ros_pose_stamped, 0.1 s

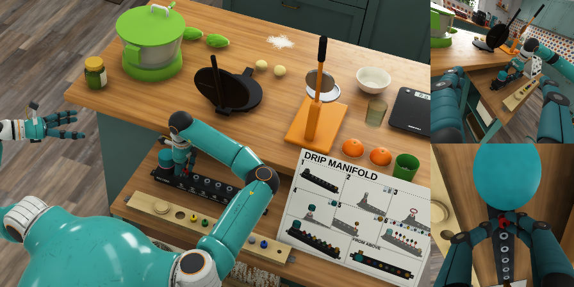R 532 7 870, 13 1 -99, 99 0 13, 9, tips 0 -13 143, 12 12 146, -12 13 146. L 405 301 1054, 65 -75 -14, -68 -65 33, 126, tips 0 75 145, 12 -74 147, -12 -74 147. Base. Camera -696 -577 2365, 66 26 -71, 40 -92 3
right_pose: {position: {x: 0.5321, y: 0.0071, z: 0.8701}, orientation: {x: 0.705, y: 0.706, z: 0.049, w: 0.043}}
right_gripper: {position: 0.0089}
right_thumb: {thumb_x: 0.0000, thumb_y: -0.0132, thumb_z: 0.1435}
right_index: {index_x: 0.0115, index_y: 0.0124, index_z: 0.1459}
right_middle: {middle_x: -0.0115, middle_y: 0.0131, middle_z: 0.1458}
left_pose: {position: {x: 0.4053, y: 0.3006, z: 1.0542}, orientation: {x: 0.730, y: -0.195, z: 0.542, w: 0.368}}
left_gripper: {position: 0.1261}
left_thumb: {thumb_x: 0.0000, thumb_y: 0.0751, thumb_z: 0.1454}
left_index: {index_x: 0.0115, index_y: -0.0741, index_z: 0.1465}
left_middle: {middle_x: -0.0115, middle_y: -0.0741, middle_z: 0.1465}
base: {forward: 0.0000, left: 0.0000, turn_left: 0.000}

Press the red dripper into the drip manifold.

right_pose: {position: {x: 0.5318, y: 0.0069, z: 0.8573}, orientation: {x: 0.705, y: 0.706, z: 0.044, w: 0.042}}
right_gripper: {position: 0.0000}
right_thumb: {thumb_x: 0.0000, thumb_y: 0.0117, thumb_z: 0.1285}
right_index: {index_x: 0.0115, index_y: -0.0106, index_z: 0.1350}
right_middle: {middle_x: -0.0115, middle_y: -0.0100, middle_z: 0.1347}
left_pose: {position: {x: 0.4065, y: 0.3008, z: 1.0536}, orientation: {x: 0.730, y: -0.195, z: 0.541, w: 0.369}}
base: {forward: 0.0001, left: 0.0000, turn_left: 0.000}
